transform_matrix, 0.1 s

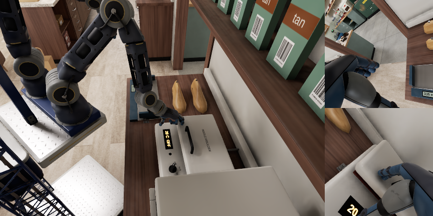R 475 -482 1036, 3 -3 -100, 70 -71 4, 81, tips 13 -10 103, 20 89 104, 5 90 105, -8 34 56. L 602 -59 1311, 0 0 -100, -100 0 0, 81, tips 13 10 103, 18 -89 104, 3 -89 105, -11 -90 102. Camera -30 -821 1747, 56 43 -71, 62 -78 1
right matrix: 0.709 0.704 0.027 0.475 0.705 -0.709 -0.026 -0.482 0.001 0.037 -0.999 1.036; gripper: 0.081; thumb: 0.013 -0.010 0.103; index: 0.020 0.089 0.104; middle: 0.005 0.090 0.105; ring: -0.008 0.034 0.056
left matrix: 0.000 -1.000 -0.002 0.602 -1.000 0.000 0.001 -0.059 -0.001 0.002 -1.000 1.311; gripper: 0.081; thumb: 0.013 0.010 0.103; index: 0.018 -0.089 0.104; middle: 0.003 -0.089 0.105; ring: -0.011 -0.090 0.102

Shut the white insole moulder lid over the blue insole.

right matrix: 0.709 0.704 0.026 0.474 0.705 -0.709 -0.025 -0.480 0.001 0.036 -0.999 1.031; index: 0.020 0.089 0.105; ring: -0.009 0.034 0.055
left matrix: -0.001 -1.000 -0.001 0.602 -1.000 0.001 0.001 -0.059 -0.001 0.001 -1.000 1.311
